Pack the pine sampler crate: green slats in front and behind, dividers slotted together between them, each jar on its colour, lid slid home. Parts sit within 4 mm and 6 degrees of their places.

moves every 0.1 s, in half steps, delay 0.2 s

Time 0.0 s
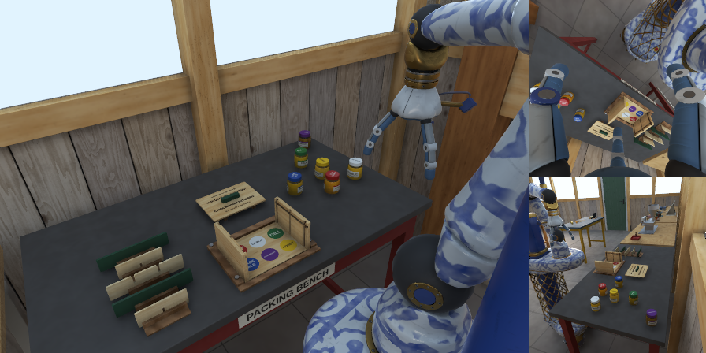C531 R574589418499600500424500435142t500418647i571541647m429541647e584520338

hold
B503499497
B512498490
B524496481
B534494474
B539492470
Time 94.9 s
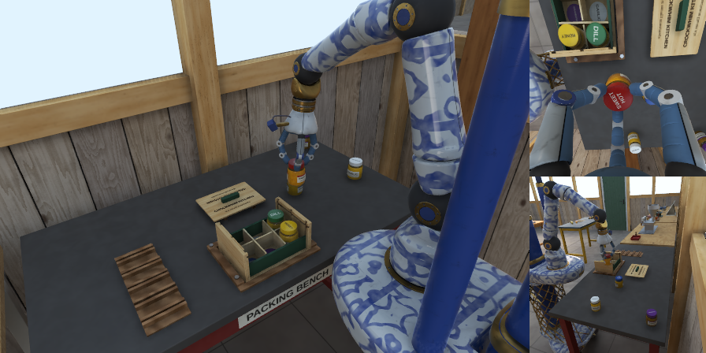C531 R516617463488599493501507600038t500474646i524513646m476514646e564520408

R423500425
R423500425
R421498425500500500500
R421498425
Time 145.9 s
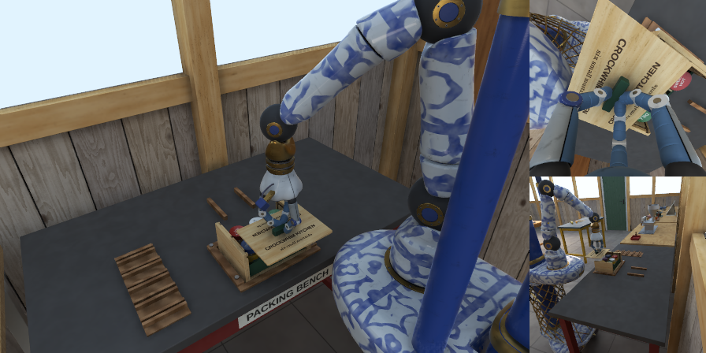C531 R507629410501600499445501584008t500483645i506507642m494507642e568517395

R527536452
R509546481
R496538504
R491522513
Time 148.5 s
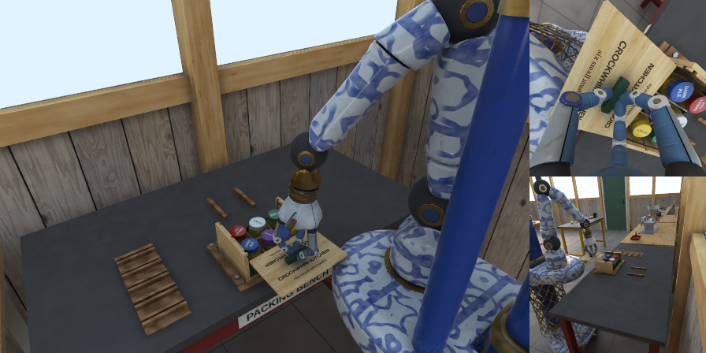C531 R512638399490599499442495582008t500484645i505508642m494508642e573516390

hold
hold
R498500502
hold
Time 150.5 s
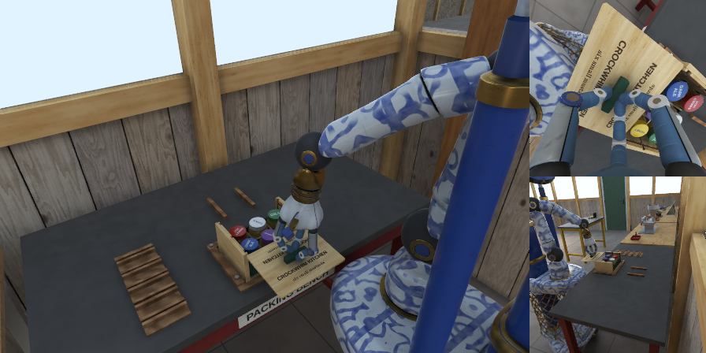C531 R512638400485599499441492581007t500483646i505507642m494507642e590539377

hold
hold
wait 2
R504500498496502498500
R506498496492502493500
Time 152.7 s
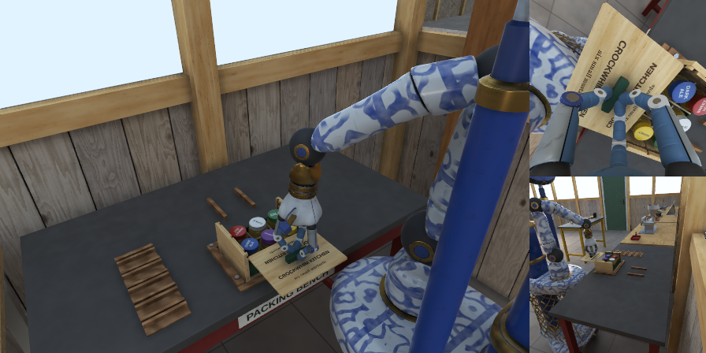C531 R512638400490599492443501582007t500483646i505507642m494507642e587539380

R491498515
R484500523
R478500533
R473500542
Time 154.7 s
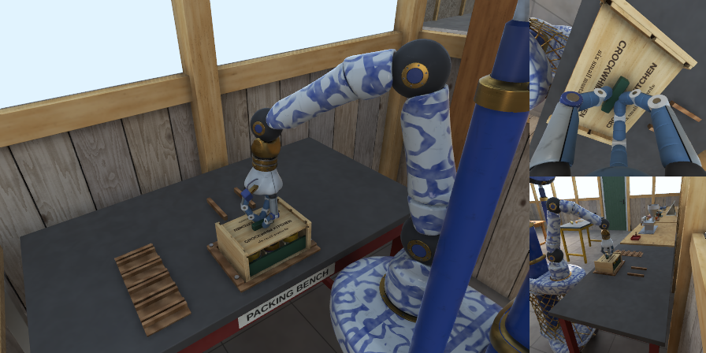C531 R493638430490599492443501582007t500483646i505507642m495507642e564541401

R500500500t500511495i492493494m509493494
Rt500499500i499500500m501500500
R500502500i501500500m499500500
Rt500499500i501501500m499501500
Rt500499500i501501500m498501500
Rt500498500i502501500m498501500
Rt500491500i511504502m489505502
R500496500t500488500i517506503m485506503
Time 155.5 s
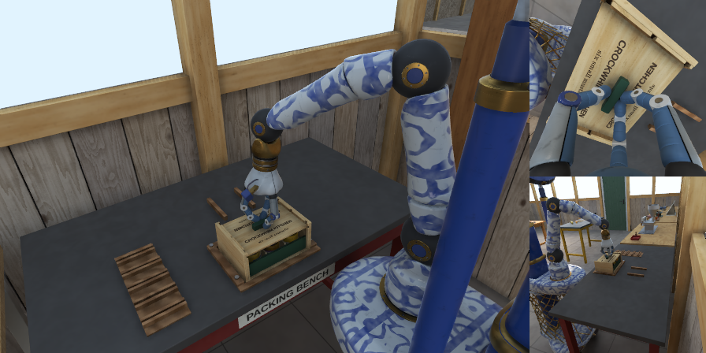C531 R493638430490599492443501582013t500480646i507509642m492509643e564541401

R500482500t500492500i515505503m485505503
R500464500i510503502m490503502
R500444500
R498428500i503501501m497501500
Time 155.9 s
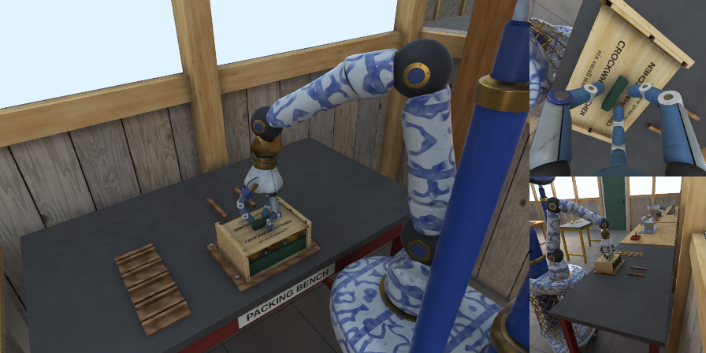C531 R493636430490599492443501582039t500470646i522514645m478514646e565541401

R498414502m498501500
R500408502
R500422500
R500448500
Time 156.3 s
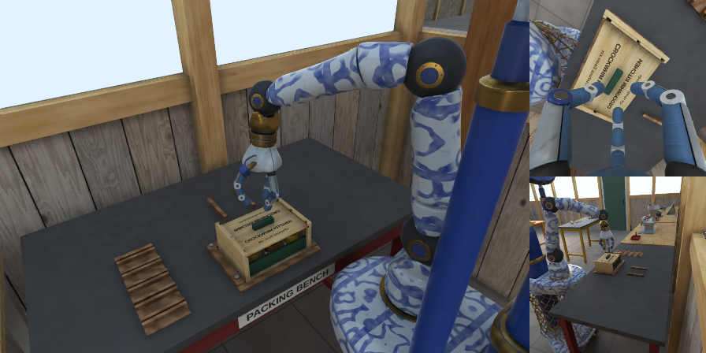C531 R493620430490599492443500582044t500470646i526515646m474515646e569540397

R500474500
R500490500
R500498500
hold
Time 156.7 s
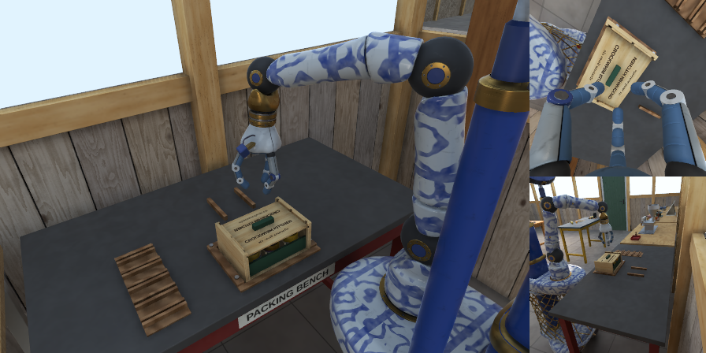C531 R493611429490599492443500582045t500470646i526515646m474516646e570539396

hold
hold
hold
hold
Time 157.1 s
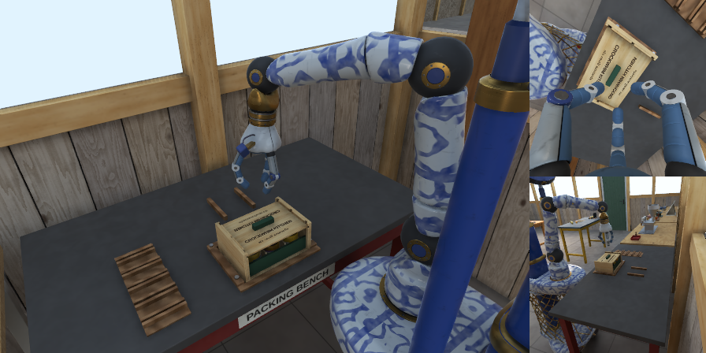C531 R493611429490599492443501582045t500470646i526515646m474516646e570539396

hold
hold
hold
hold
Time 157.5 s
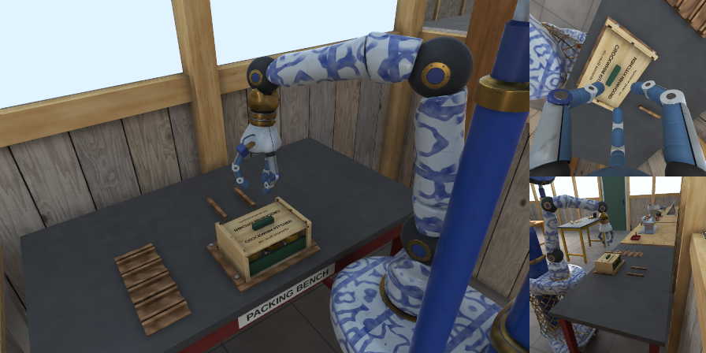C531 R493611429490599492443501582045t500470646i526515646m474516646e570539396

done
